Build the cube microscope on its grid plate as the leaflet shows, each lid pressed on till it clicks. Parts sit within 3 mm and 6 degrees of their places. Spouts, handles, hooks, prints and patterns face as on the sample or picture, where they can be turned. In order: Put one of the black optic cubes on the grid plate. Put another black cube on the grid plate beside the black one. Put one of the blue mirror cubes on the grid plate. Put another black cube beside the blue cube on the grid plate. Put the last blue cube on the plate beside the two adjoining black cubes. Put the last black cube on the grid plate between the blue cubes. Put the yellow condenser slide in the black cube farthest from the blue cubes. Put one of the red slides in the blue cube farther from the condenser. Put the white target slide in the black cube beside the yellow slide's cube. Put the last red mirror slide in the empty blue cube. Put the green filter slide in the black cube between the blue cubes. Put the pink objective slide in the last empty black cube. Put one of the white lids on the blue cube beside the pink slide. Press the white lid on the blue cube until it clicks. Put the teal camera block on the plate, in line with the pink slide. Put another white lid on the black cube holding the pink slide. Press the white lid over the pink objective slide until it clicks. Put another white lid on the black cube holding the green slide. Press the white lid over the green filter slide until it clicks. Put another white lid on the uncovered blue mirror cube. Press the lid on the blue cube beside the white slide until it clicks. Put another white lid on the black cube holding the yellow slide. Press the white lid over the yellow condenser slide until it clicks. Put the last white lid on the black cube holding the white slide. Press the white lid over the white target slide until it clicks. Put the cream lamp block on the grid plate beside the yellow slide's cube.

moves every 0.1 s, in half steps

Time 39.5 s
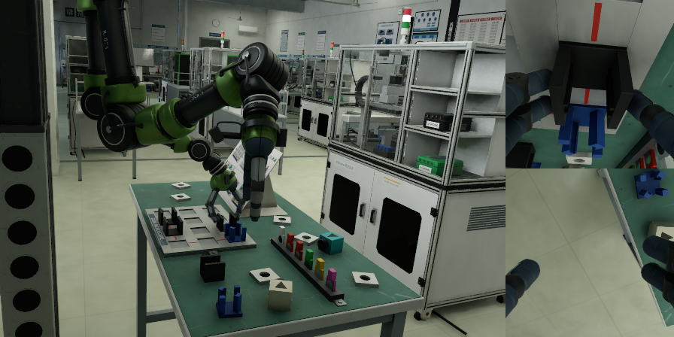C514 R503560432500600500493500600078t500453646i512547647m488547647e432539485 L487622576515591461593500537053t500535645i512465647m488465647e382540593

R463582636500432500500t500499500i500501500m500501500 L497476501t500515501i500485500m500485500
R465606624501426498500i500501500m500501500 L497452501501498503500t500514501
R471628605503424499500 L494420504502494505500t500510500
R475646585503422499500 L489392511503488508500
R481656564503426499500 L476370527506480511500
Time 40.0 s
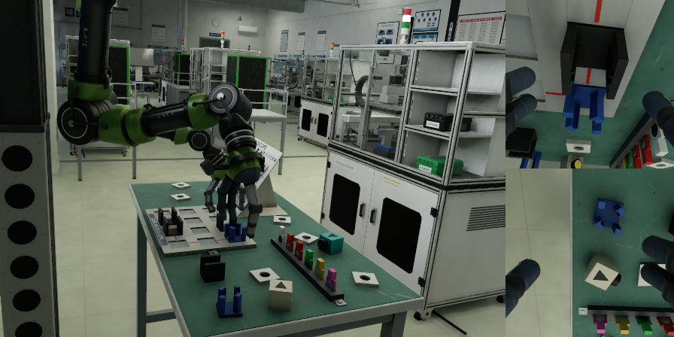C514 R497581456499600499446500584079t500452646i512548647m488548647e406538495 L486611577514592463592502540083t500551646i512451647m488451647e378540593

R486660546503432499500 L461358545509472514500i500499500
R490650530501444498500 L444362566512466518500
R493634519501456498500 L426372582512462520500
R494608509501470496500 L413390599513460520500
R497584503501480498500 L404406610513458522500
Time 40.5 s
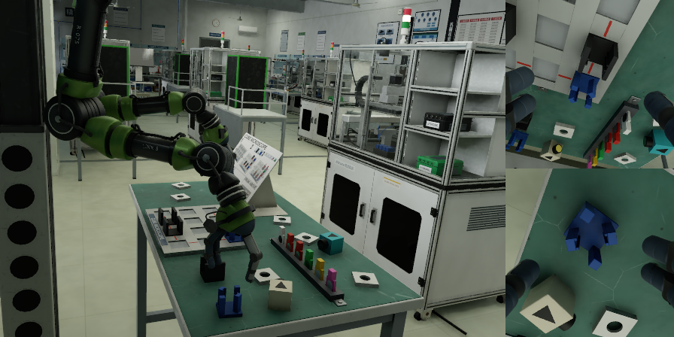C514 R496610463499600500418499558079t500452646i512548647m488548647e400537496 L475585590511595472580508560084t500552646i512450647m488450647e369539592

R497552501501488498500 L397424618510454523500
L392436625510452523500
L389450628509452521500
L388460630509450521500
L385468631508450518500
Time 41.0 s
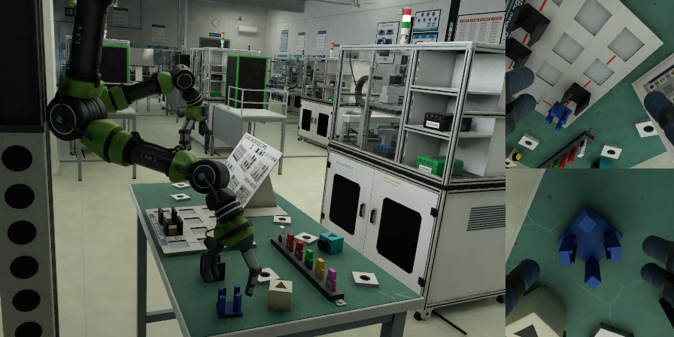C514 R495617463500600500415500553079t500452646i512548647m488548647e401537497 L454572615505598481555513583084t500552646i512450647m488450647e362538587

L384476633507450516500
L384482633506450511500
L384488633507450509500
L382492634510452508500
L382496634512454507500
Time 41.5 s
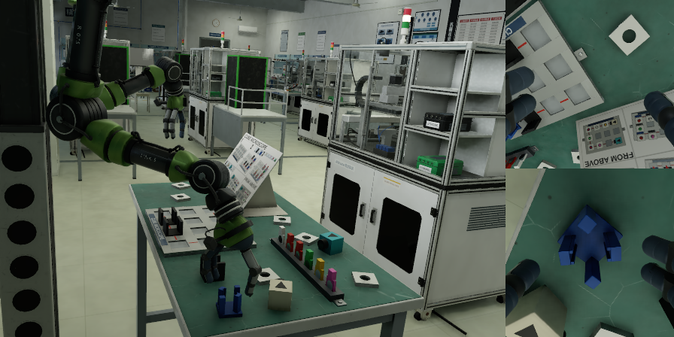C514 R495617463500600500415500553079t500452646i512548647m488548647e401537497 L432568642503599486522513597084t500552646i512450647m488450647e364537578

L382498634512456507500
L384500634513458505500
L384500634512460507500
L387502631514464508500
L396502620512470507500
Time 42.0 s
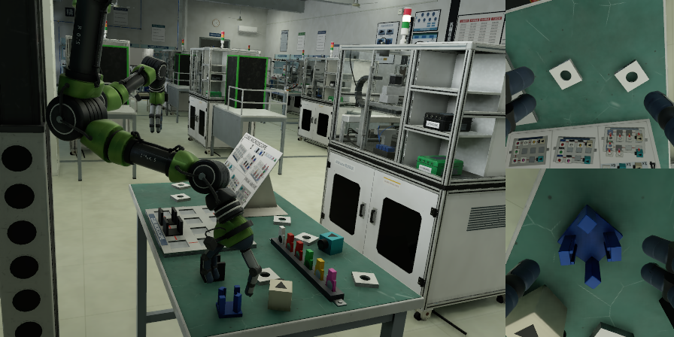C514 R495617463500600500415500553079t500452646i512548647m488548647e401537497 L409568669503600494493506600084t500552646i512450647m488450647e375539580

L408502605510476506500
L425500586509482506500
L438500568507488505500
L461500543
L478500522
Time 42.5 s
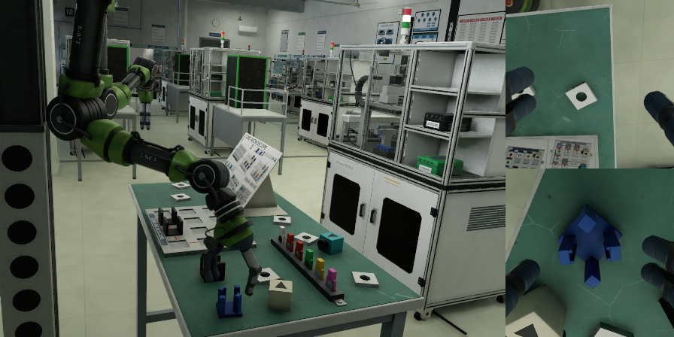C514 R495617463500600500415500553079t500452646i512548647m488548647e401537497 L394568686500600500480501598085t500552646i512450647m488450647e380540589

L491500507502498501500
hold
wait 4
L501498498
hold
hold
